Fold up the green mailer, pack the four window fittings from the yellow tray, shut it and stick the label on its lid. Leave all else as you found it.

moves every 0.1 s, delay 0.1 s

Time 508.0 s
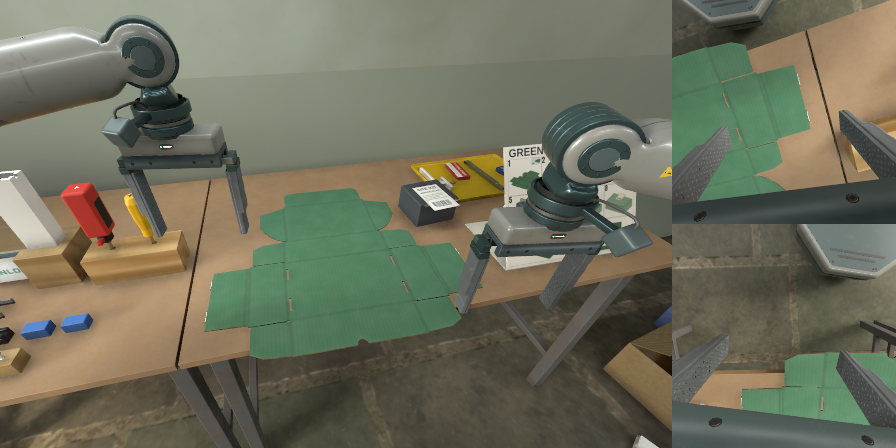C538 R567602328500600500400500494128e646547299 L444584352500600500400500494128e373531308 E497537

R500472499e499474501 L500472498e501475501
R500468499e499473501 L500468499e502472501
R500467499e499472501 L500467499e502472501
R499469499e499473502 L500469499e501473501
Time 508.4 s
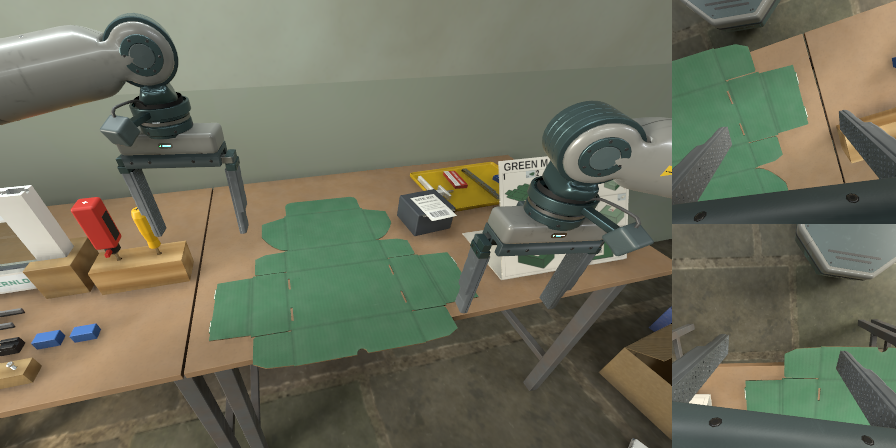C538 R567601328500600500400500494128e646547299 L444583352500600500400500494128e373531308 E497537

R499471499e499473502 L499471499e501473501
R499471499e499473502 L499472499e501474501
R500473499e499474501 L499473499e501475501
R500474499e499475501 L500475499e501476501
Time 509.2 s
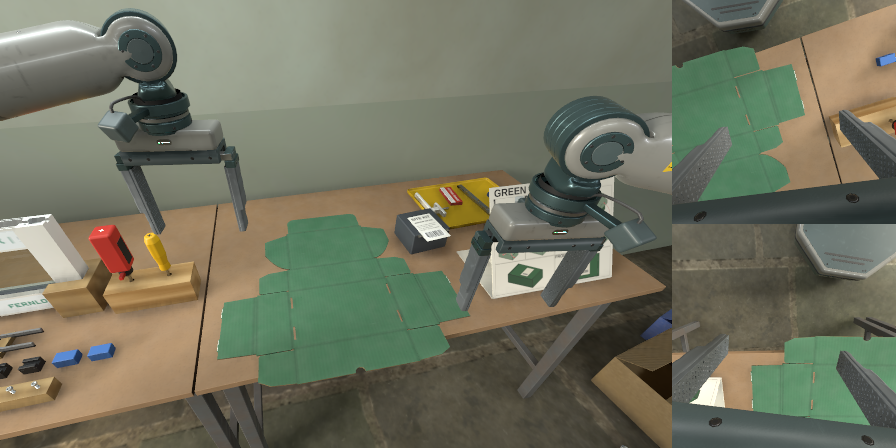C538 R567600328500600500400500494128e646547299 L444582352500600500400500494128e373531308 E497537

R499477499e499478502 L500477499e501479502
R500475499e499477501 L499476499e501477502
R500473499e499475501 L499474499e501476501
R500474498e499476501 L499475498e501477501
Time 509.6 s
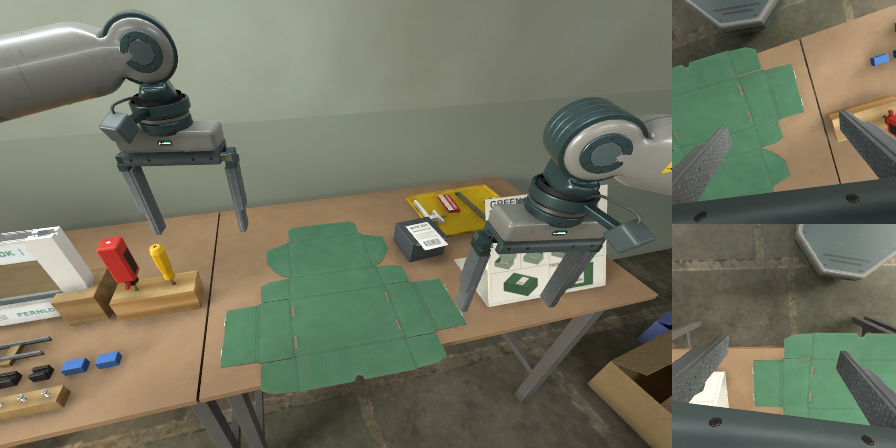C538 R567600328500600500400500494128e646547299 L444583352500600500400500494128e373531308 E497537

R499475498e499477501 L500474498e501477501
R499477498e499478502 L500476499e501478501
R499477499e499478502 L500477499e501478501
R500477499e499478501 L499478499e501479502
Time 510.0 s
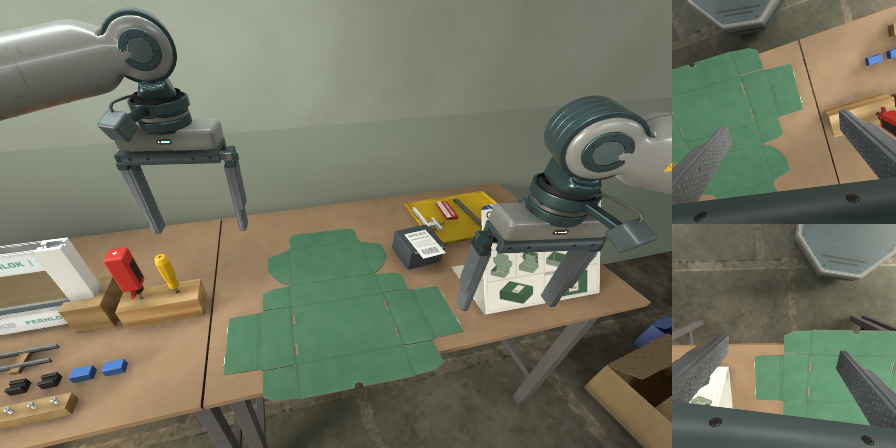C538 R567600328500600500400500494128e646546299 L444582352500600500400500494128e373531308 E497537

R500476499e499477501 L499476499e501478501
R500477499e499478501 L499477499e501479501
R499478499e499479502 L500478498e501479501
R499479499e499480502 L500479498e501480502
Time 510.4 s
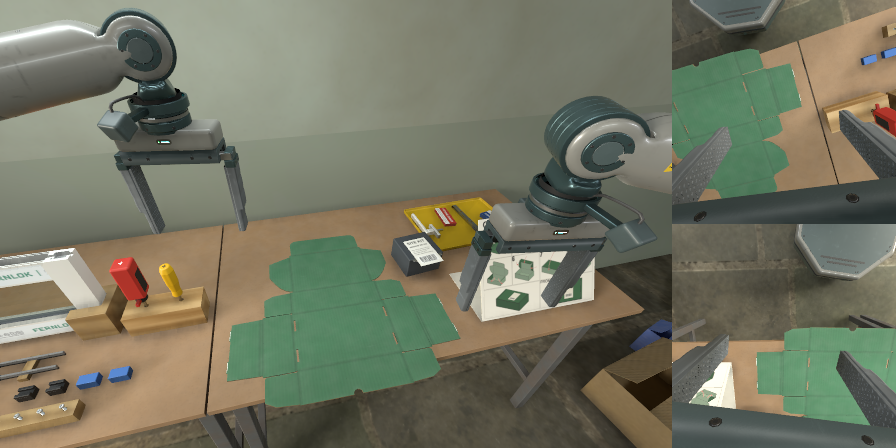C538 R567600328500600500400500494128e646546299 L444582352500600500400500494128e373530307 E497537

R499481499e499480502 L500481499e500480502
R500486499e500484501 L499486499e500486502
R500492499 Le500491501
hold
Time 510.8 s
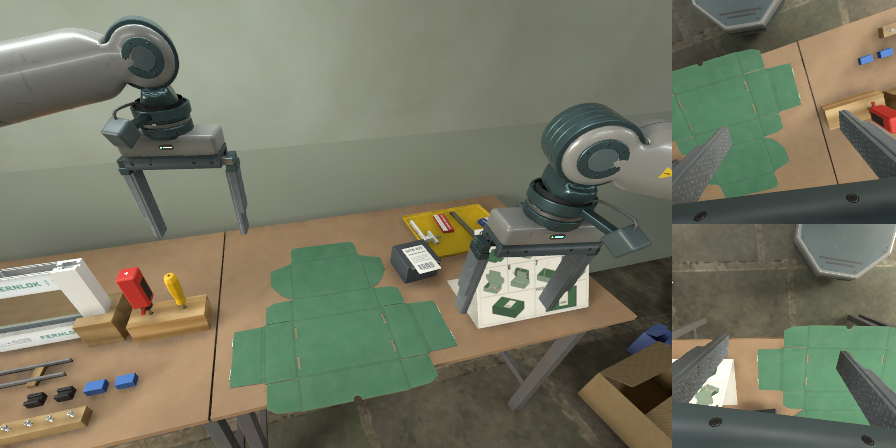C538 R567602328500600500400500494128e646547299 L444584352500600500400500494128e373531308 E497537

hold
hold
B503498498
B511490491
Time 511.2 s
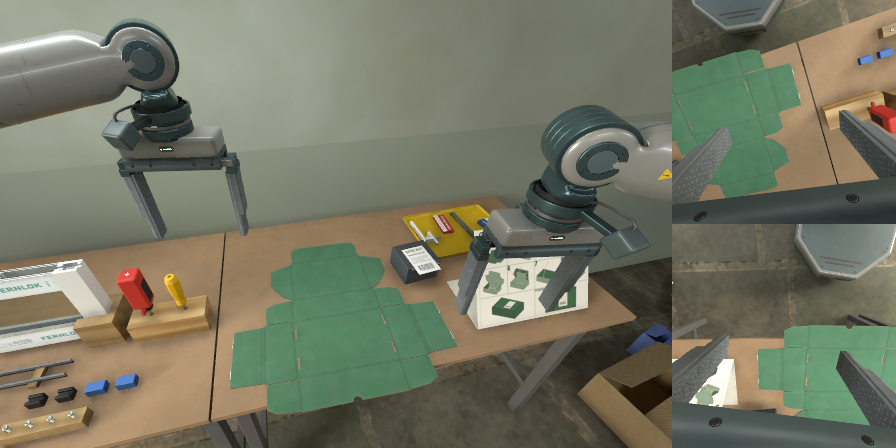C538 R567602328500600500400500494128e646547299 L444585352500600500400500494128e372531307 E497537

B523478482
B531470475
R507503504 L508500505 B533468474
B528474478
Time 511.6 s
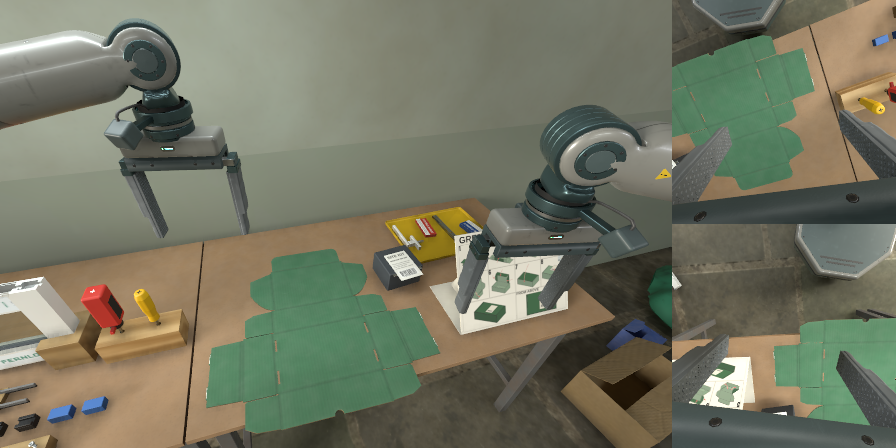C538 R568602329500600500400500494128e645547300 L444585353500600500400500494128e371531306 E497537

B517484487
hold
hold
hold
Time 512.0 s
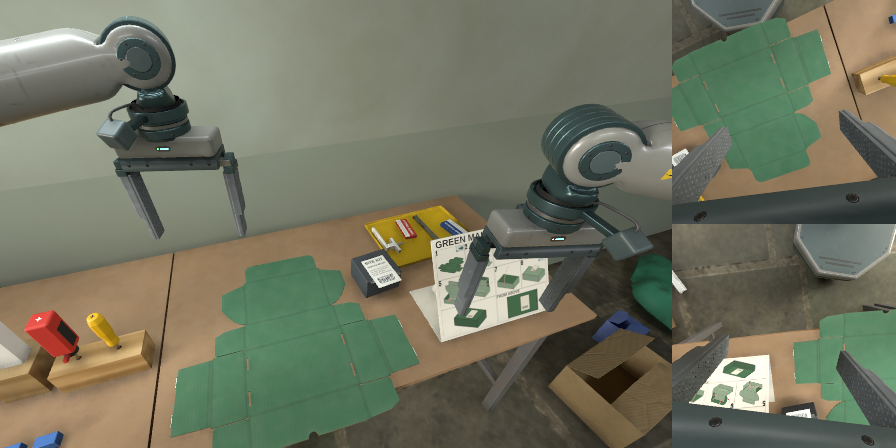C538 R566602326499600499400499494128e644546297 L442584351499600500400499494128e370530305 E497537

hold
hold
hold
hold
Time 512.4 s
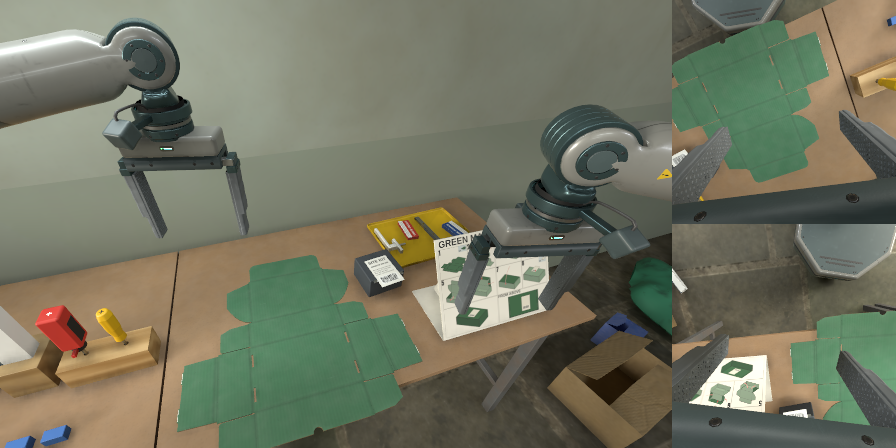C538 R567602328500600500400500494128e646547299 L444585353500600500400500494128e373531308 E497537

hold
hold
hold
hold
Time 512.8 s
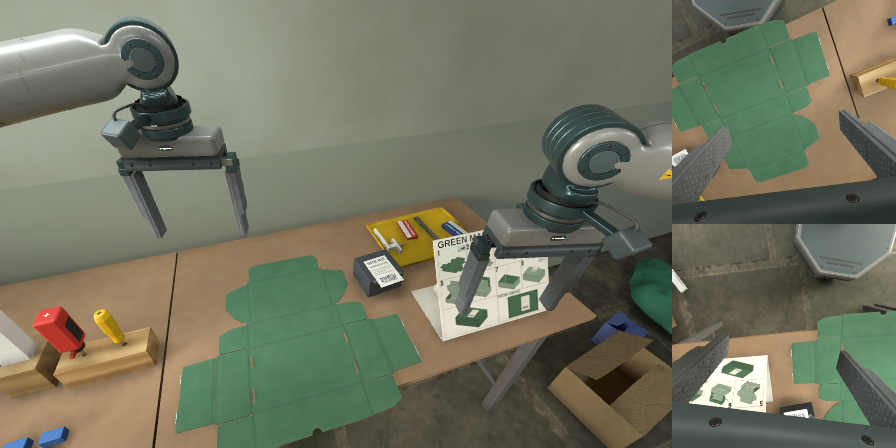C538 R567602327500600500400500494128e646547299 L444584352500600500400500494128e373531308 E497537

hold
hold
R499499498
R495499496499502502500
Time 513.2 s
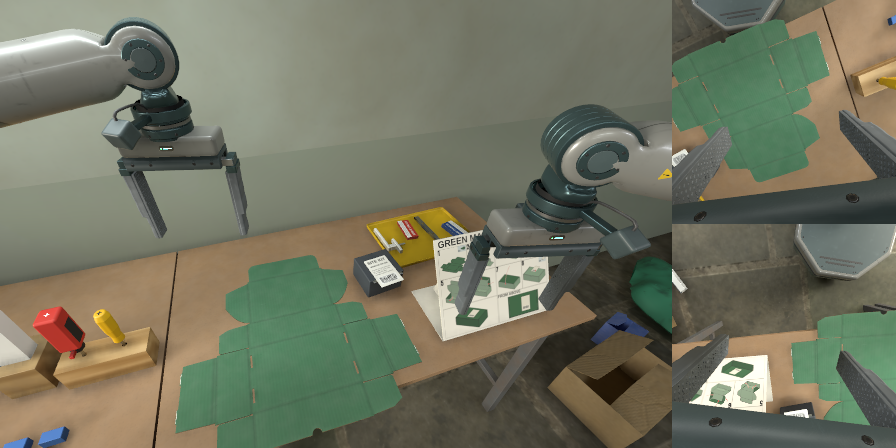C538 R567602327500600500400500494128e646546299 L444584352500600500400500494128e372531307 E497537

R491501494497504503500
R486502493496506505500
R482503492494508507500
R476503490492510509500e498503504
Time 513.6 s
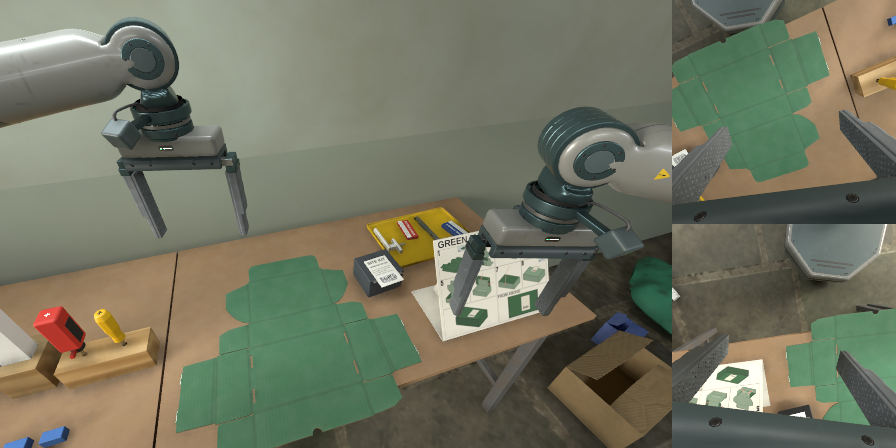C538 R564603326496600497400496499128e646547300 L444584352500600500400500494128e373531308 E497537

R472503487489513510500e497502505
R467502485487515512500e495503506
R462500484485518513500e496505506
R458498484483521514500e495509507
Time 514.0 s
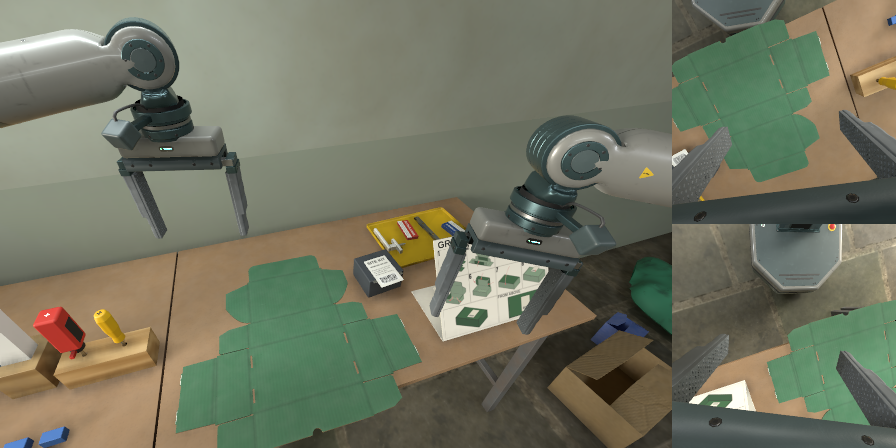C538 R554604322482597485402485516128e645548301 L444585352500600500400500494128e373531308 E497537

R454495484480524514500e494508508
R450491486476527515500e494509508
R448486489473529515500e494509508
R445481493470532515500e493513509
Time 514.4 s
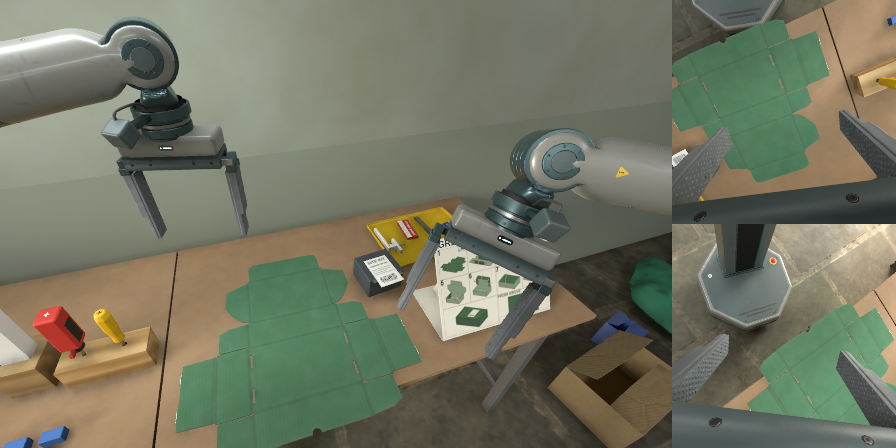C538 R538602317461587471415478548128e643550303 L444584352500600500400500494128e373530308 E497537

R444477498466534514500e492514510
R443474504462536513500e492514510
R443471513458538512500e492514511
R444471523455539511500e491514511
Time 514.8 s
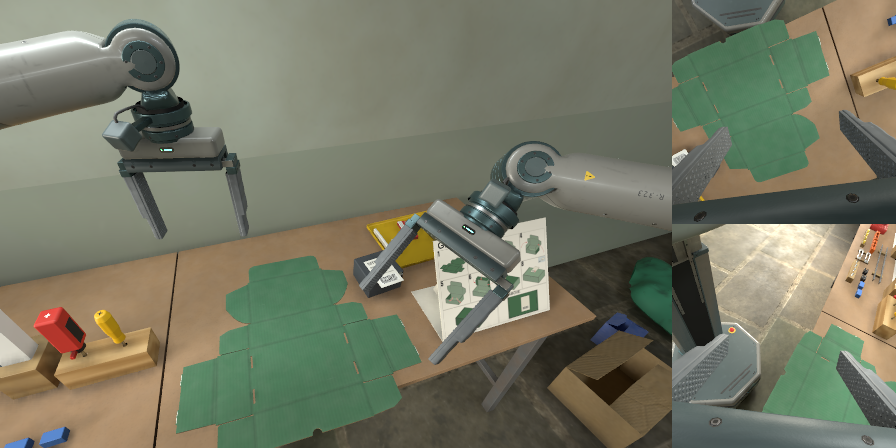C538 R519596317435565461445494583128e640555307 L444585352500600500400500494128e372531308 E497537

R447473533453540510500e489513512
R451477542451540509500e488513512
R455484550450539508500e487512513
R460493557450539507500e487511513
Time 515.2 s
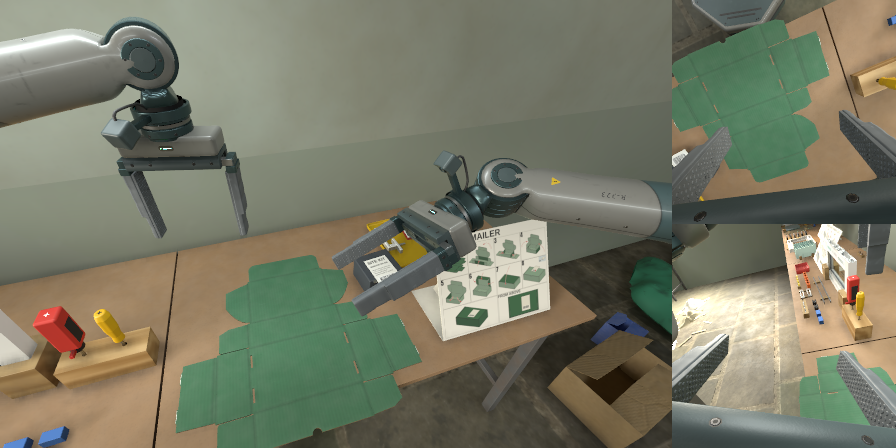C538 R501586329412536469485541590128e637557310 L444584352500600500400500494128e373531307 E497537

R467503564449540505500e485509514
R476507571447541505500e487508512
R487505576445542507500e490506509
R499496577445542509500
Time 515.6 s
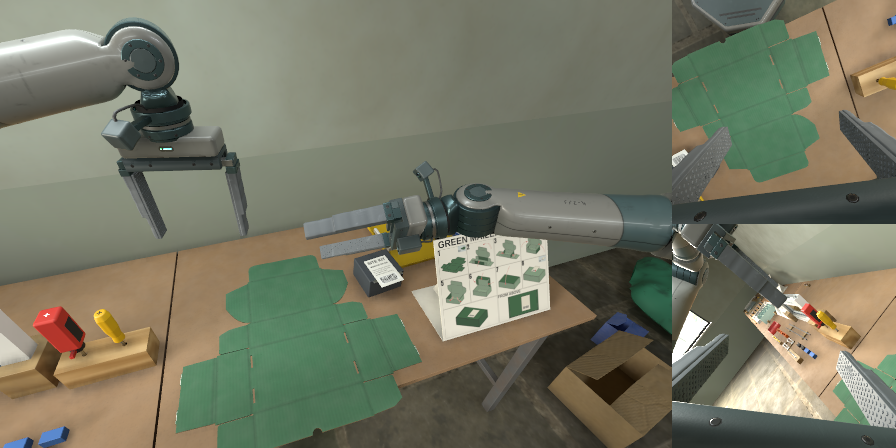C538 R490587351402519497515587548128e632560315 L444584352500600500400500494128e373530307 E497537

R512487574446540512500
R522479568448538515500
R529476561449536518500
R534479554450534519500
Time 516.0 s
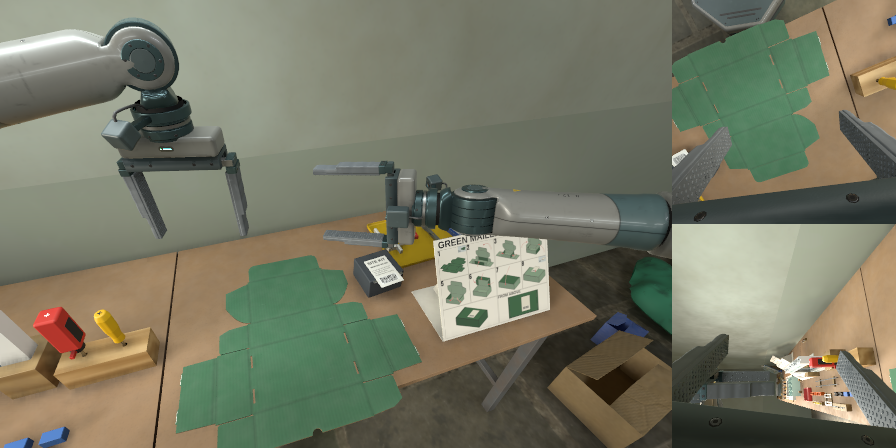C538 R494583376406514532507598479128e631560316 L444585352500600500400500494128e373531307 E497537

R537485547451533519500
R539492539451532519500
R539499530451530519500e507497494
R539506521452529519500e507498494
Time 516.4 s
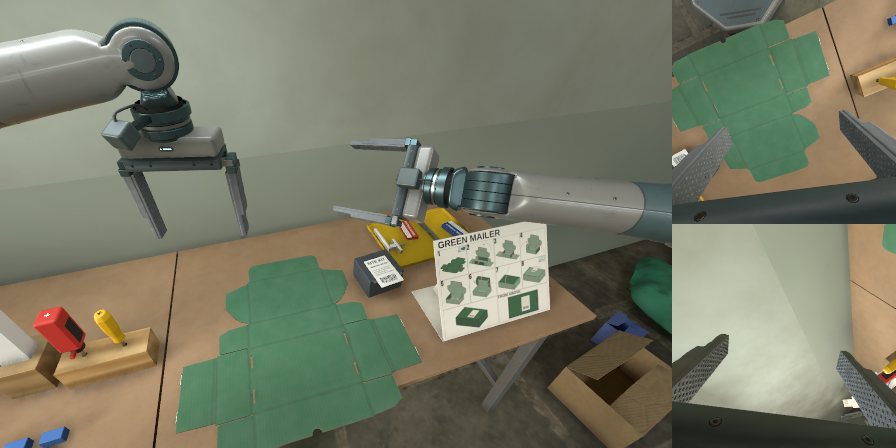C538 R506578392420521556470567432128e634557313 L444585352500600500400500494128e373531307 E497537

R537512512453528518500e505497495 Le501500501
R533520505454527515500e502494497
R529529499455526510500e498494502 Le502500501
R524537494458524504500e492493508 Le502500501
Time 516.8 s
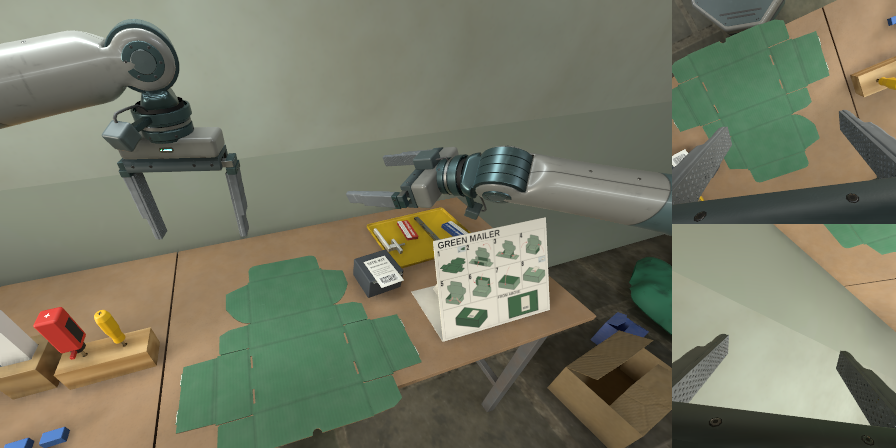C538 R519584397434540563436514424128e637556311 L444585352500600500400500494128e372531307 E497537

R519543489462521497500e487494513
R516544485466518492500e482494517 Le501504502
R513542482470514489500e479494519
R513539478473512487500e478495519
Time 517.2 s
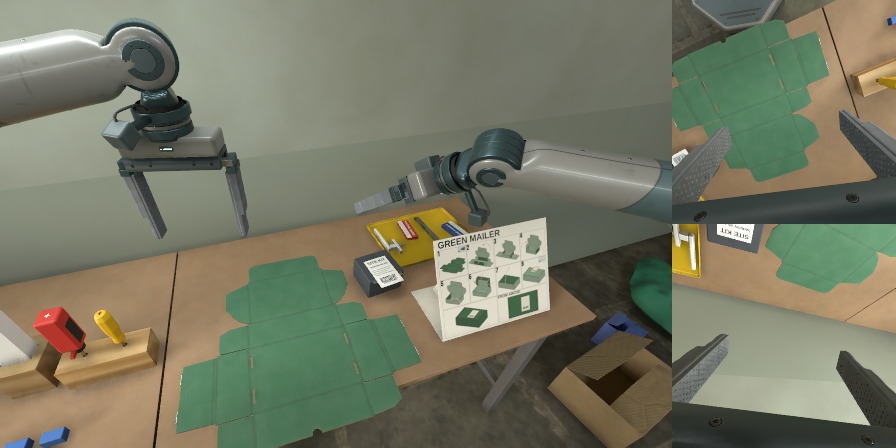C538 R526598394450568553419485443128e634554314 L444585352500600500400500494128e372530307 E497537

R512533476475510487500e477495519
R512528473476508487500e478497518
R512523471478507487500e478496517
R511518470480506487500e480496515
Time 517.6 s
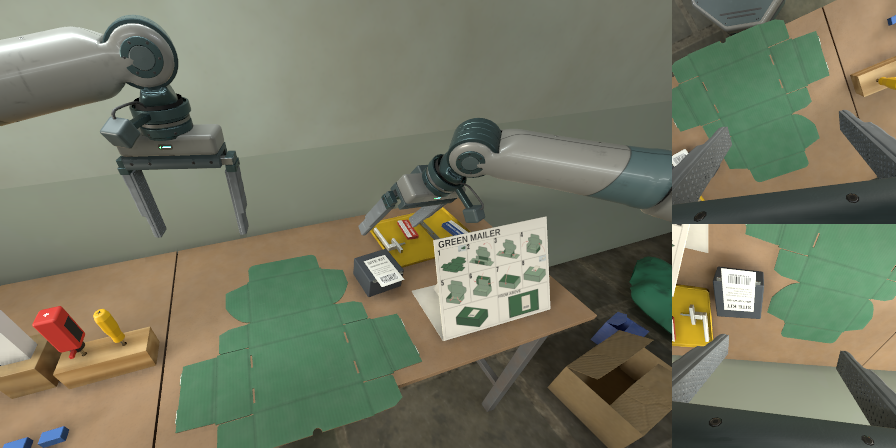C538 R530610386467588535411483458128e627552319 L444584352500600500400500494128e373531307 E497537

R511514471482506488500e482498513
R510510473483505489500e483498512
R510506475485504490500e484499511
R508504476487502490500
